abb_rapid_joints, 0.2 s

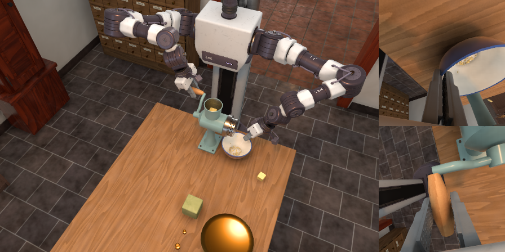R joints 114 31 -92 131 -60 27 113, 338 -27 196, -18 33 -93, 98 1 -18, 28. L joints 109 72 -124 131 -47 5 -156, 376 236 45, 9 -47 -88, 83 -44 33, 3. Torso joints 649. Camera 1195 345 1149, -56 -26 -79, -42 91 -1
T_ROB_R: MoveAbsJ [114.3,30.5,-91.7,131.1,-60.1,27.0,113.1], vmax, fine, tool0;
T_ROB_R: g_MoveTo 27.9;
T_ROB_L: MoveAbsJ [108.8,72.1,-124.1,130.9,-47.4,5.2,-155.7], vmax, fine, tool0;
T_ROB_L: g_MoveTo 3.3;
Set_torso [648.8];

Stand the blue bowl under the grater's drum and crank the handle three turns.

T_ROB_R: MoveAbsJ [120.1,29.8,-92.6,120.3,-62.6,35.9,105.5], vmax, fine, tool0;
T_ROB_R: g_MoveTo 0.0;
T_ROB_L: MoveAbsJ [109.0,72.2,-124.0,130.8,-47.4,5.4,-155.8], vmax, fine, tool0;
T_ROB_L: g_MoveTo 0.4;
Set_torso [647.4];
